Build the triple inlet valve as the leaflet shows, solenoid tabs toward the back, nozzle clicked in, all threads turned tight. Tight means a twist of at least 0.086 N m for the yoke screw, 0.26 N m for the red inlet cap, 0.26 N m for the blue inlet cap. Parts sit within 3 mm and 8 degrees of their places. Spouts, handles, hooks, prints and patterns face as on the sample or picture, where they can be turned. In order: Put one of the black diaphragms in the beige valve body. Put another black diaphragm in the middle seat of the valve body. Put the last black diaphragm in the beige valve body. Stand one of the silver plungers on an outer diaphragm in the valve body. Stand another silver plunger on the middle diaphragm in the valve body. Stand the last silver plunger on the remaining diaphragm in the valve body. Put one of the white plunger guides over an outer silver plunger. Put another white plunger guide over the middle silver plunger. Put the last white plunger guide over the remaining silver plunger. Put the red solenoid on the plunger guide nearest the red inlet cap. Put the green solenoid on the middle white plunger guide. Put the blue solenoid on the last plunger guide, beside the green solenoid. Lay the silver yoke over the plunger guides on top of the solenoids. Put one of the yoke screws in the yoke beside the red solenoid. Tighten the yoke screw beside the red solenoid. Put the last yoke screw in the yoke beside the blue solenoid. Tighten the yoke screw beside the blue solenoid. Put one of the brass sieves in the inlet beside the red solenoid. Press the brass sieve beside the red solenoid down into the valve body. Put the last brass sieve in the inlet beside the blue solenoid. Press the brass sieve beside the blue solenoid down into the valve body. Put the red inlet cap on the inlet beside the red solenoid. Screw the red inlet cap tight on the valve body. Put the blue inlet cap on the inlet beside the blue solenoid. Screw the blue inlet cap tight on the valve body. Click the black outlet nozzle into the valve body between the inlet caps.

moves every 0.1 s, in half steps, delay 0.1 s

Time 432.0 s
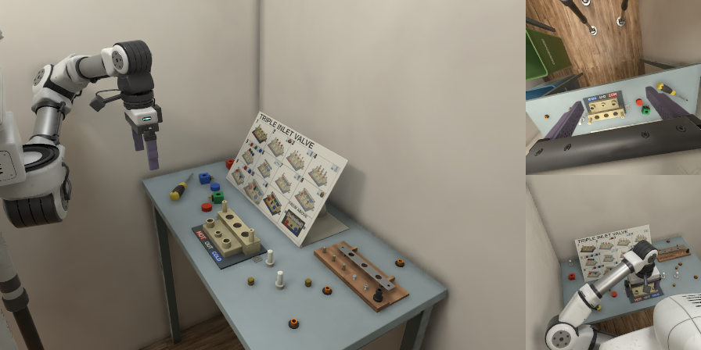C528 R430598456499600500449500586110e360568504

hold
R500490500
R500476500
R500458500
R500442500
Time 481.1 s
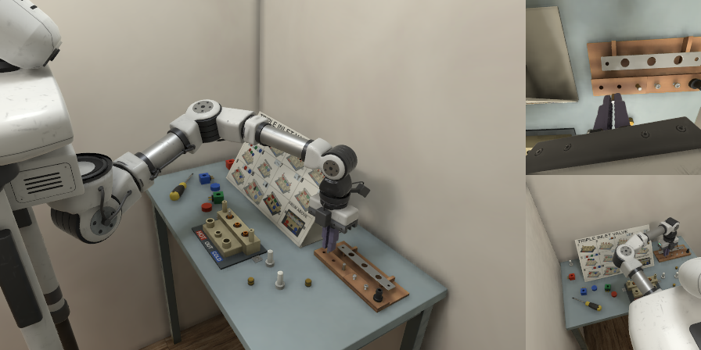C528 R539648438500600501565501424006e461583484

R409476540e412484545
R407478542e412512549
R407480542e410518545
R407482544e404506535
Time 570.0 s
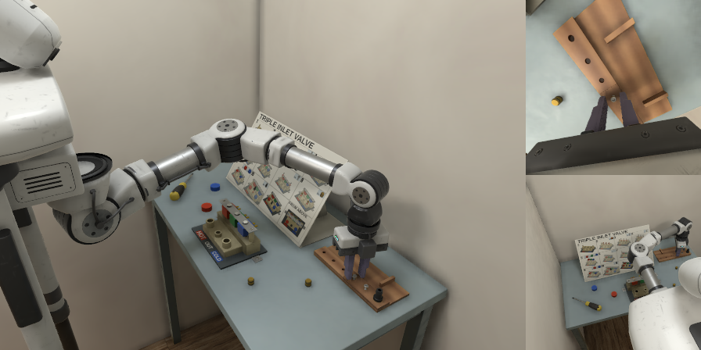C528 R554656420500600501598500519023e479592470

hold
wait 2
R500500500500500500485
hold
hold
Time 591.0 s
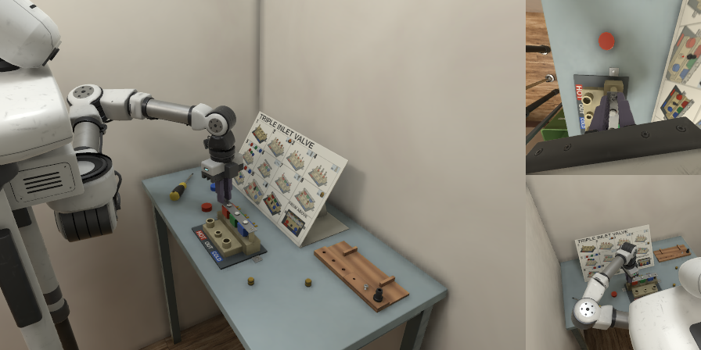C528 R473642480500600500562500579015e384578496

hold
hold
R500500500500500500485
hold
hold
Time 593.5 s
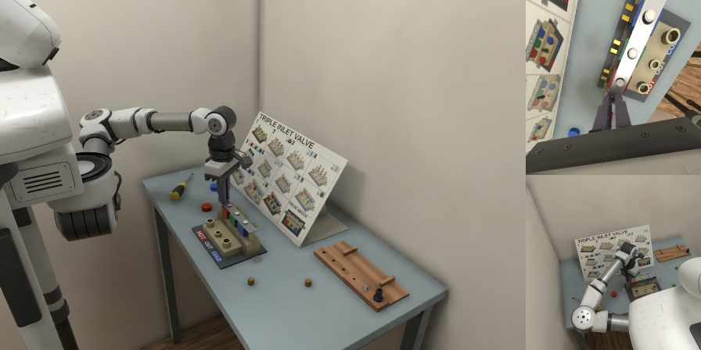C528 R472642480499600500448499415008e386597502

R502500500500622498500
R500500500502624498500e498492498
R500500500500624498500
R500500500500622500500e500508502
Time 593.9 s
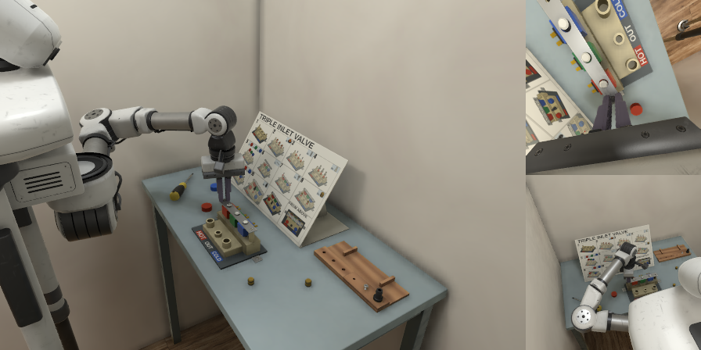C528 R472642480500600500401500488008e386596502

R500500500500622500500e498496500
R500500500500622500500
R500500500500622500500e498496500
R500500500500622500500e496494499
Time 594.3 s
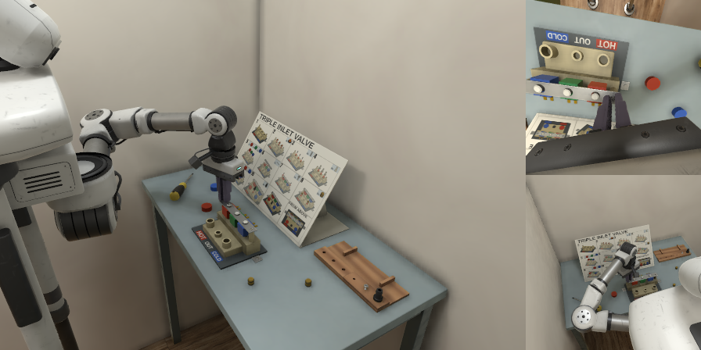C528 R473642480499600500428500570008e387597502

R498500500500622498500
R498500500500616498500
R498500500500574500500
hold
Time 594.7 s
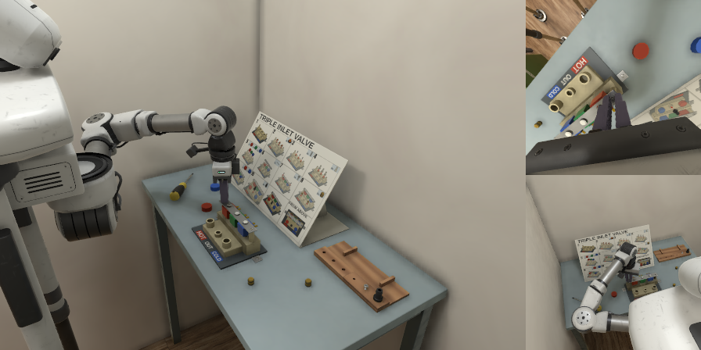C528 R473642480500600500504500600008e387600502

hold
hold
R498500502500500500510
R498500502502500500507
hold
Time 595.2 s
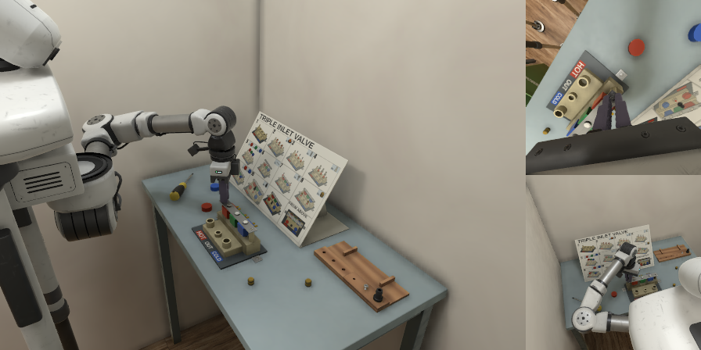C528 R473642480500600500510500600008e387601502

hold
hold
hold
hold
hold
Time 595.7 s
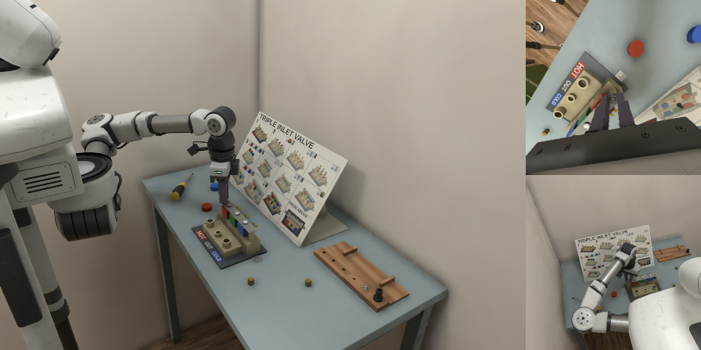C528 R472642480500600500509500600015e387601502

R502500498498450500500
R503500496498400500500
R500500498500380502500e493456493
R500500500500378502500
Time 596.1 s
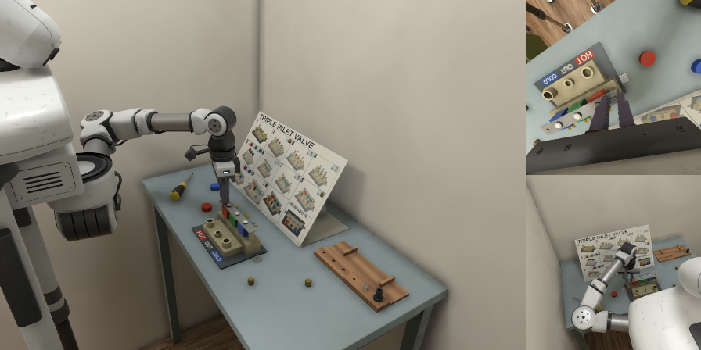C528 R473642480500600500454500589015e386595502

R500500500500378500500
R500500500500378500500
R500500500500378500500
R500500500500376500500
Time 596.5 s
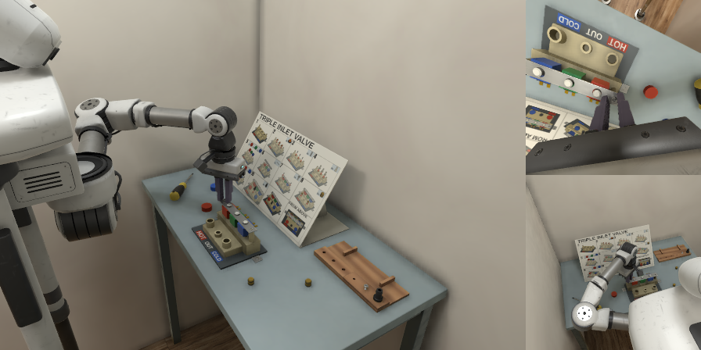C528 R473642480499600500405499530015e385589500

R500500500500376500500
R500500500498378500500e496472489
R500500500500378498500e497486493
R500500500500378500500e494492497
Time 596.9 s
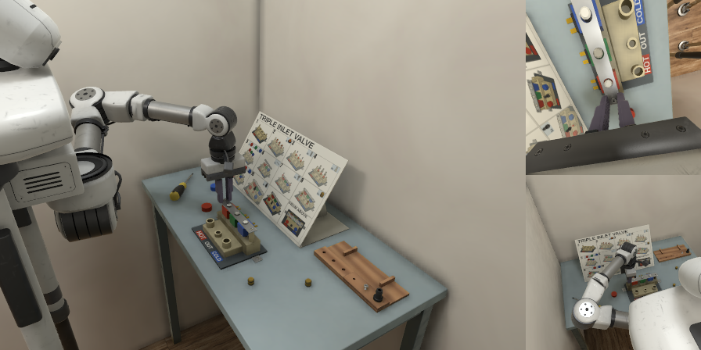C528 R473642480500600500424500435015e385580497

R500500500500378500500e500500500
R500500500500378500500e500500500
R500500500500378500500e500504502
R500500500500378500500e500500500
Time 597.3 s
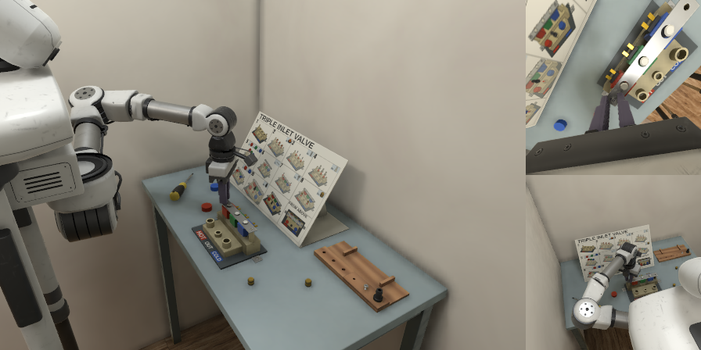C528 R473642480499600500492500400015e385580497

R500500500500378500500e500504502
R500500500500378500500e500498500
R500500500500378500500e500500500
R500500500500376500500e500498498
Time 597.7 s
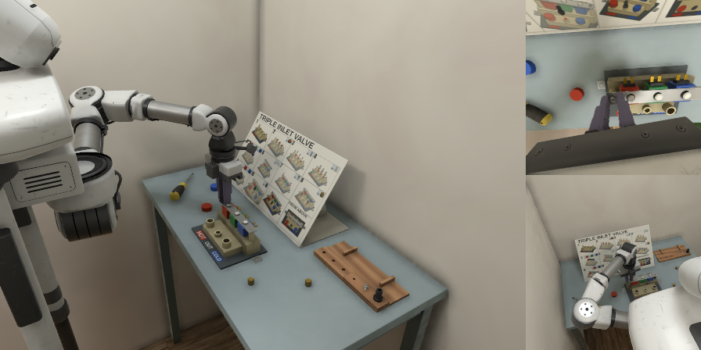C528 R473642480499600500573500431015e385580497

R500500500500376500500e500506502
R500500500500378500500e500500500
R500500500500378500500e500504502
R500500500500378500500
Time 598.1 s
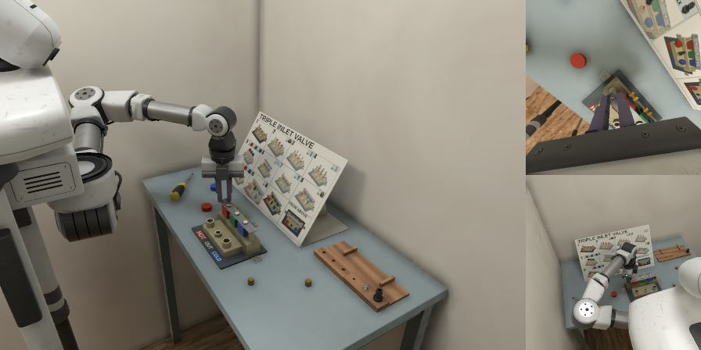C528 R473642480500600500597500525015e384580497

R500500500500378500500
R500500500500386500500e499456482
R500500500500426500500
R500500500
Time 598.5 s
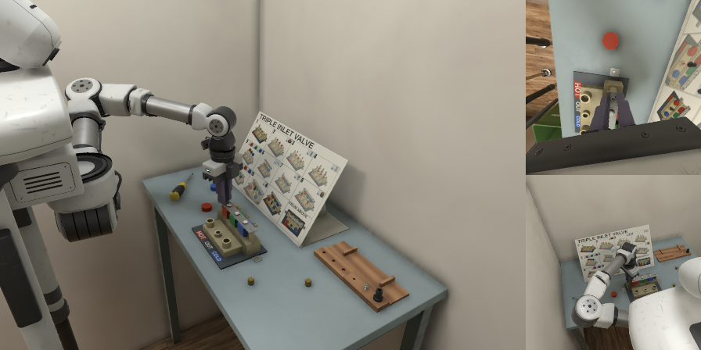C528 R473642480500600500556500583015e384574495

hold
hold
R500498500
R500498500498500500500
hold
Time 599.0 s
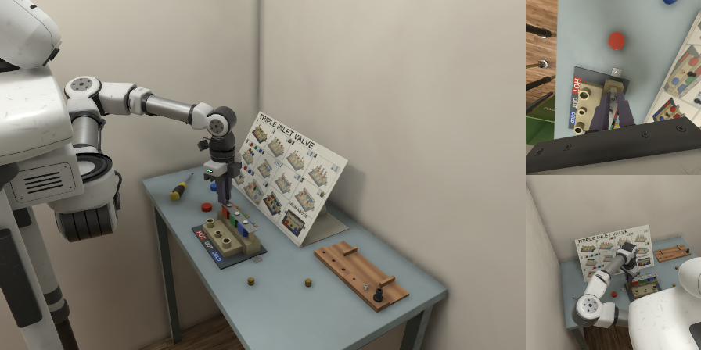C528 R473642480499600500552500585015e385573494

hold
hold
R500500502500500500485
hold
hold
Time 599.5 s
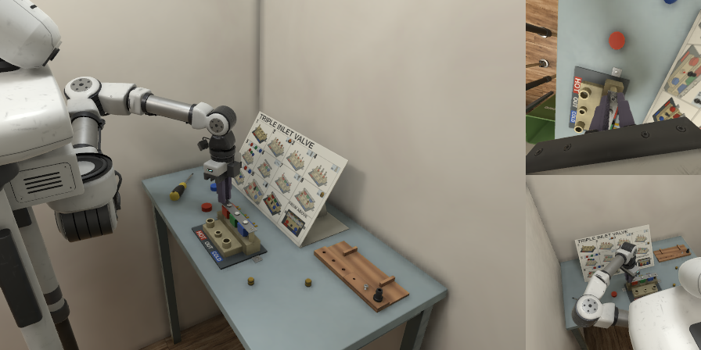C528 R473642480500600499552501586015e384573494

hold
R500500500
hold
R500500500502526498500
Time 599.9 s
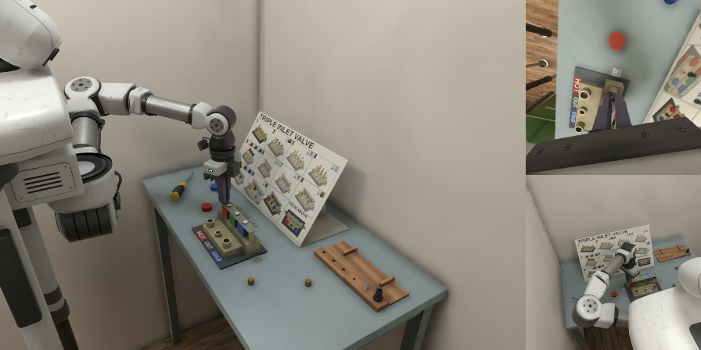C528 R473642480500600499552501586008e384573494

R500500502502574498500
R498500502500610500500
R498500502500620500500e500552520
R500500502500622498500
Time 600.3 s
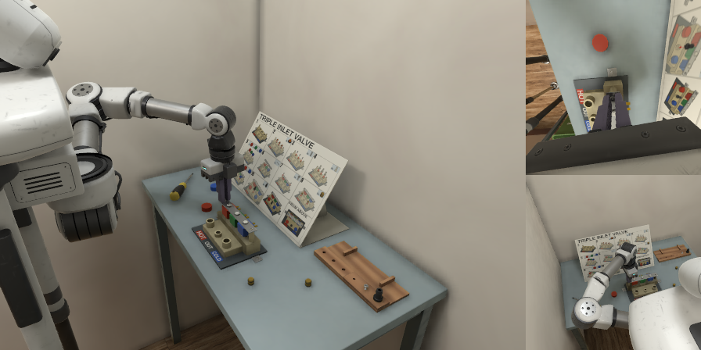C528 R472642480500600500585500553008e384578496

R500500502500622498500
R500500502502622498500
R500500502502620498500
R500500502502622498500e504544511
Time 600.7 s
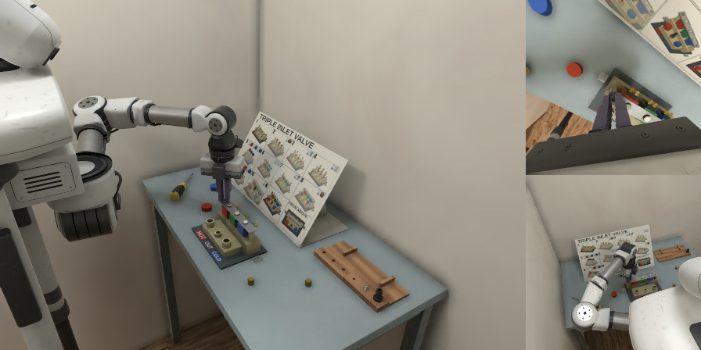C528 R472642480500600499595500468008e385588500

R500500502500622498500
R500500502500622498500
R500500502500622498500e502508500
R500500502500622500500
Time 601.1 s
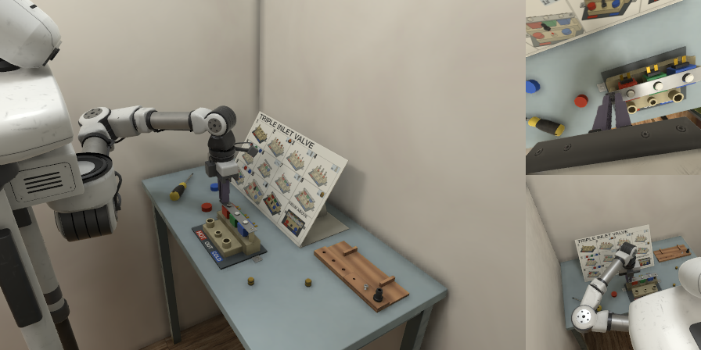C528 R472642480500600500534500406008e386597502

R500500502502622500500e502500500
R500500502502622498500e496490497
R500500502500622498500
R500500502502622500500e502500500
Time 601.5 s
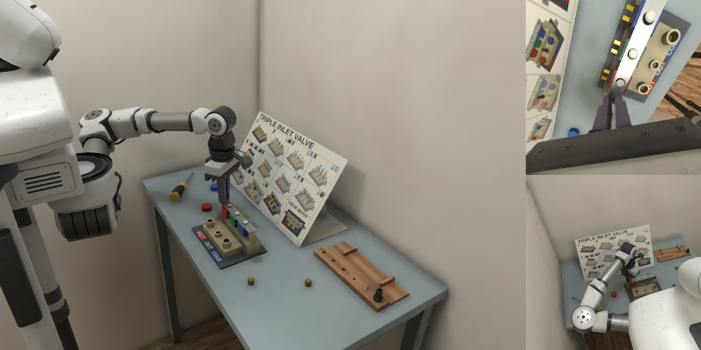C528 R472642480500600499448500414008e386596502

R500500502502622500500e498494500
R500500500502622498500
R500500500500622498500e498494498
R498500500500622500500e500492498
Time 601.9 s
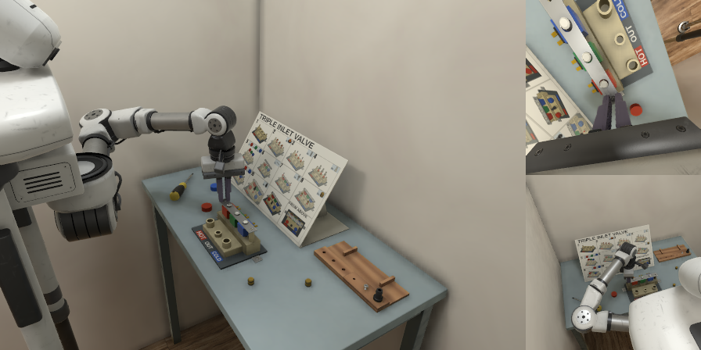C528 R472642480500600500401500487008e386598502

R498500502502622500500
R498500502502622498500e500498498
R498500500500622500500
R498500502500622500500e502514502
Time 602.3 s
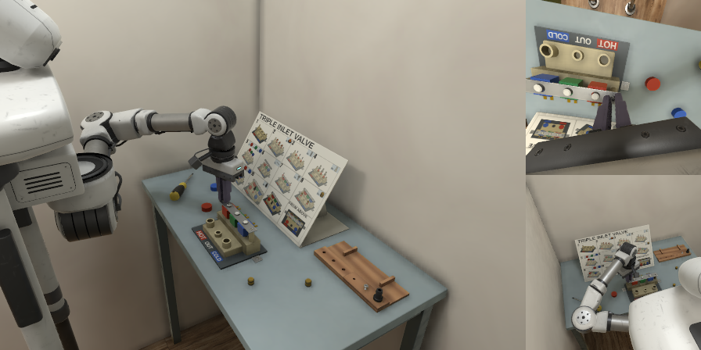C528 R473642480500600500428500569008e386597502

R498500502500622500500
R498500502502594500500
R498500502502548500500
hold
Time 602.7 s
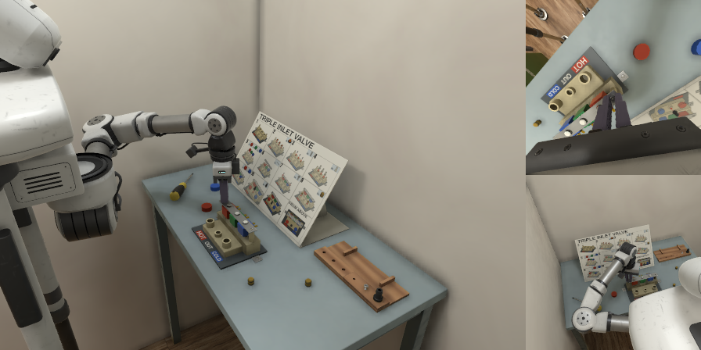C528 R473642480500600499501501600008e387602503

hold
hold
R500500500500500500500
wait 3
R500500500500500500510
R500500500500500500507
hold
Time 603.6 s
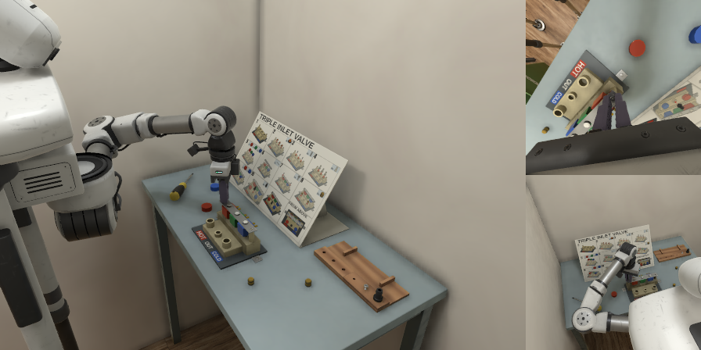C528 R473642480500600499508501600008e387602503

hold
hold
hold
hold
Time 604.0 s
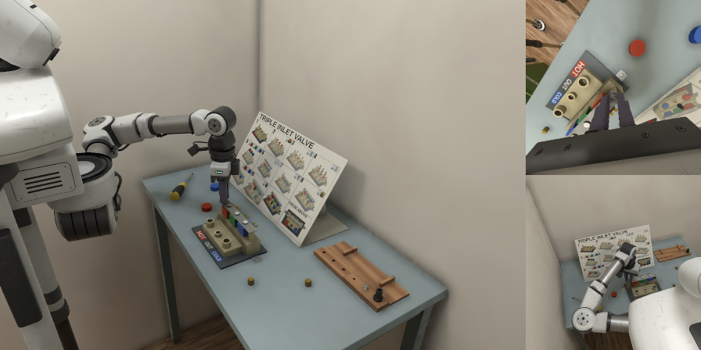C528 R473642480500600499508501600015e387602503

hold
R498500502500452500500
R498500502500408500500
R498500502500390502500
R500500500500390502500
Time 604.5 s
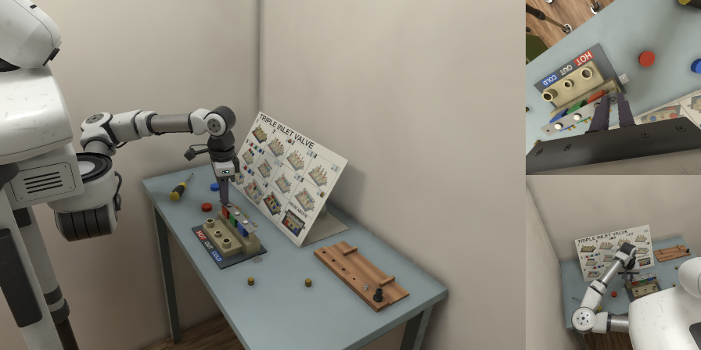C528 R472642480500600500456500590015e386598502

R500500500500388500500
R500500500500388500500
R500500500498388500500
R500500500498390500500
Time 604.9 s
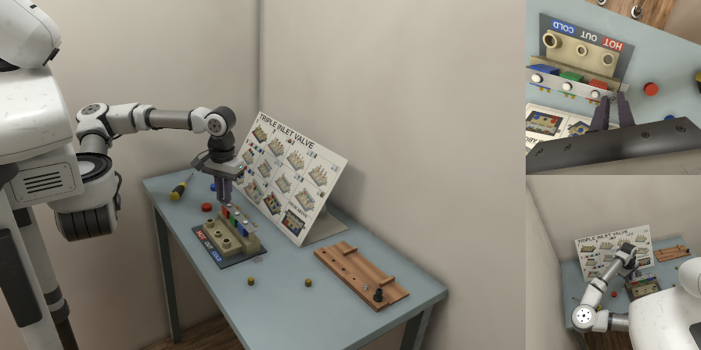C528 R472642480500600500404500530015e385591500

R500500500500390500500
R500500500500388500500e495452485
R500500500500388500500
R500498500498390500500e498466487
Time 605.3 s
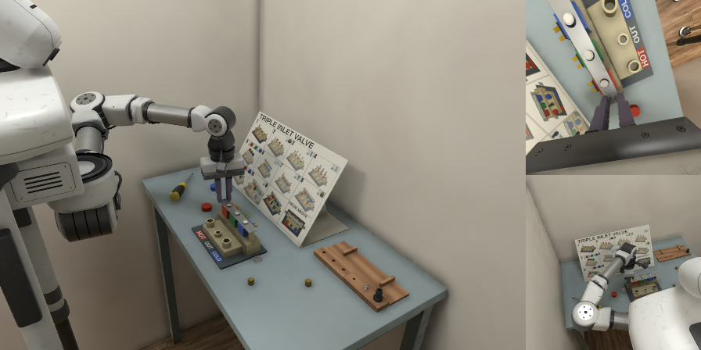C528 R472642480500600500408500460015e384584498

R500500500498390500500e498496498
R500500500500388500500
R500500500500388500500e500504502
R500500500500390500500e500504502
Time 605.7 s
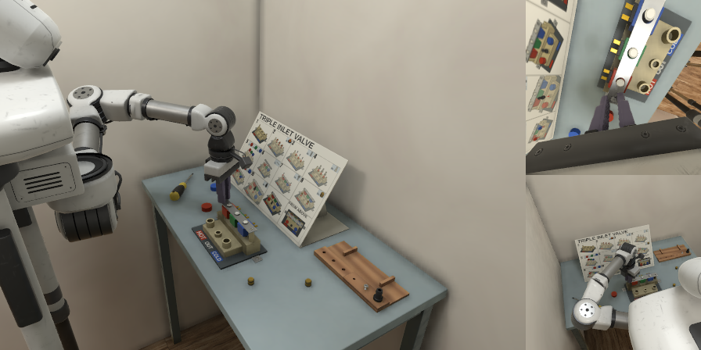C528 R472642480500600500466500406015e384579497

R500502500498390500500e500506502
R500500500498396502500e500500500
R500498500500434500500
R500500500500474500500
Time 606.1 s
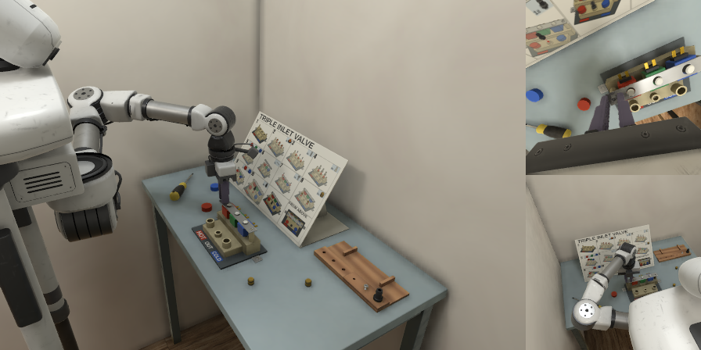C528 R472642480500600499540499408015e384580497

hold
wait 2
R500500500500502500485
hold
hold
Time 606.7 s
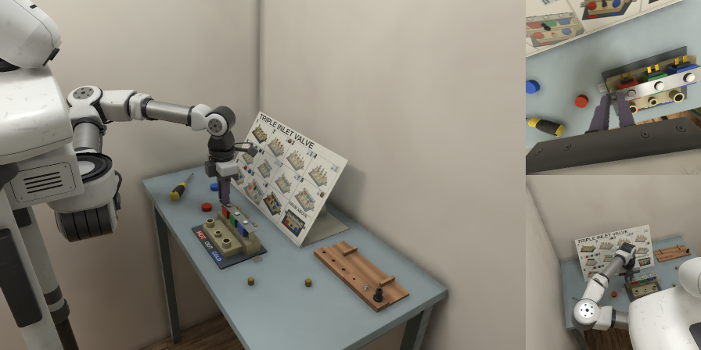C528 R472642480500600499544499410015e384580497

hold
hold
hold
R500500500502524500500
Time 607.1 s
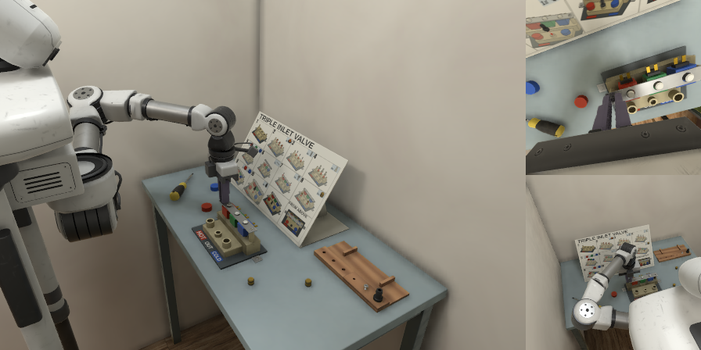C528 R472642480500600499544499410008e384580497

R500500500502566500500
R500500500502598500500
R500500500500610500500
R500500500500612500500
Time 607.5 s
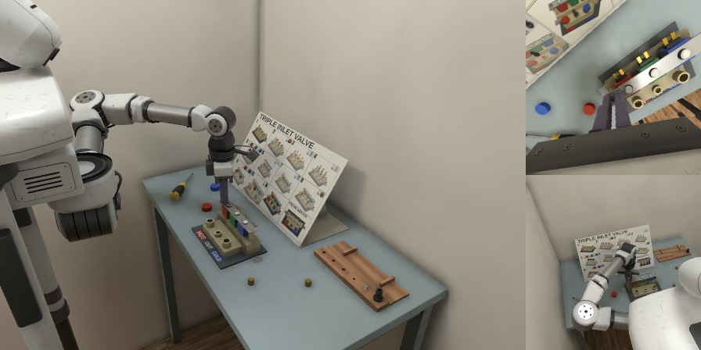C528 R472642480500600500504500400008e384584498

R500500500500612498500
R500498500500610498500
R500498500500610498500
R500498500502612498500
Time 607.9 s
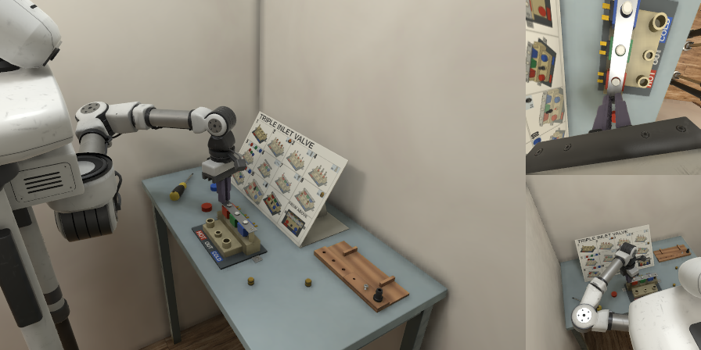C528 R472642480500600499430499429008e385593501

R500498500502612498500e503522505
R500498500500612500500e502500500
R500498500500610500500
R498498500500610500500e502502500
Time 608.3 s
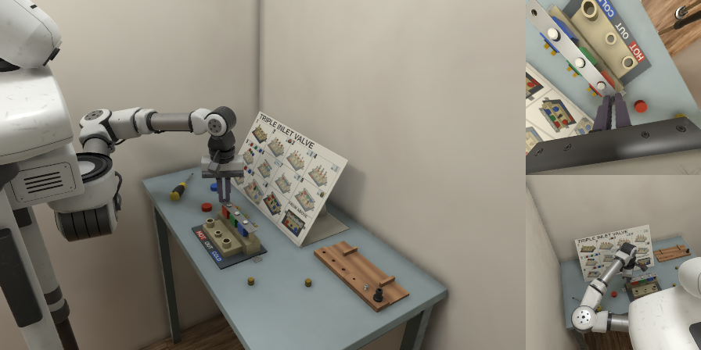C528 R472642480500600500400500502008e386597502

R498498500500612500500e498488498
R498498500500612498500
R498498500500612498500e500508500
R498498500500610500500e500492498
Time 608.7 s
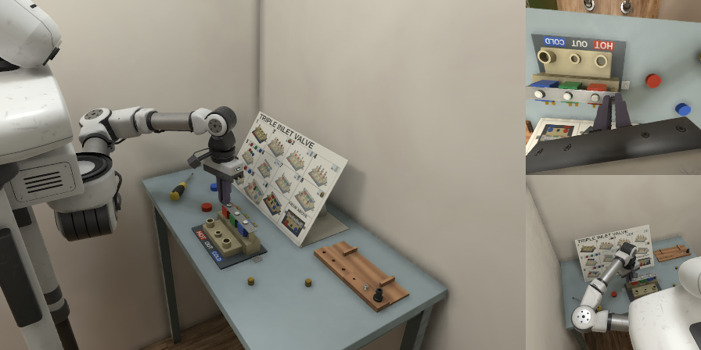C528 R473642480500600500441500581008e386598502

R498498500502610500500
R498498500502588500500
R498498500500546500500
R500500500500472500500
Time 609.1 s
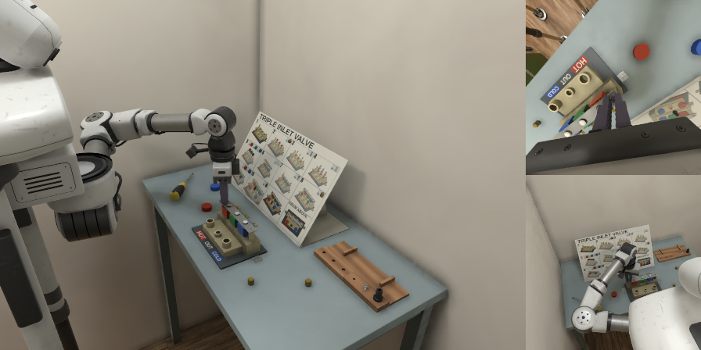C528 R473642480500600500505500600008e387599502

hold
hold
hold
hold
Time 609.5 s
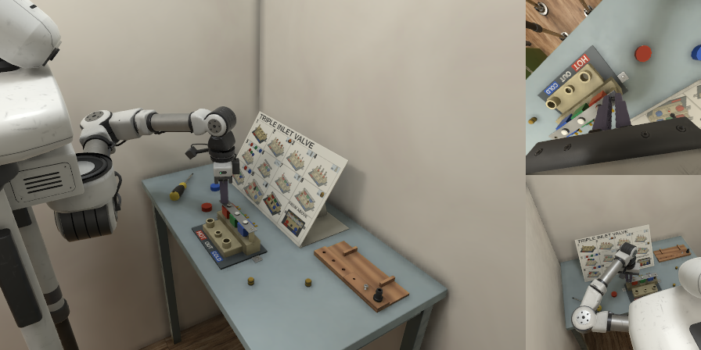C528 R473642480500600500489500599008e386598502

R500500500500514500500
R500500500500528500500
R500500500500524500500
hold
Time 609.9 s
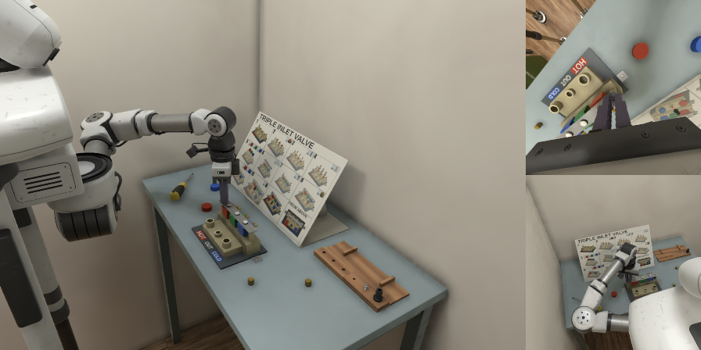C528 R473642480500600500501500600008e387599502

hold
R500500500500502500510
hold
hold
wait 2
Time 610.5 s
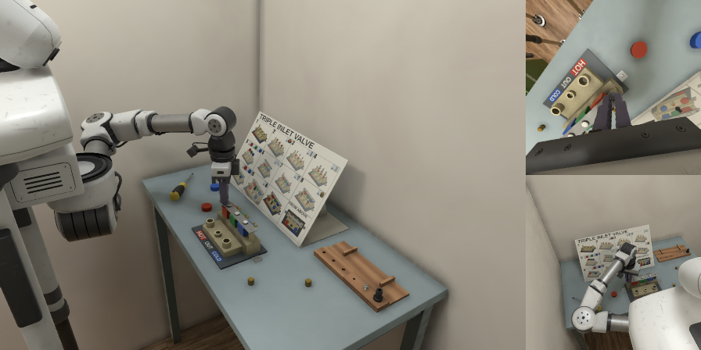C528 R473642480500600500502500600008e387599502

hold
hold
hold
R502490500500498500505
R507482497500494500500
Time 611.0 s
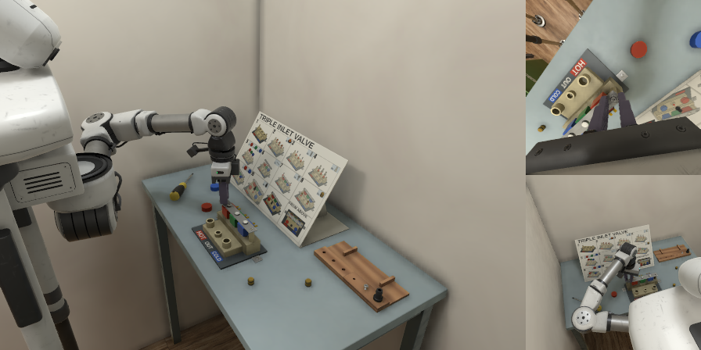C528 R473642480500600500503500600023e387599502

R529484487500476500500
R553492475500454500500
R574496461500434500500
R586498453498422500500
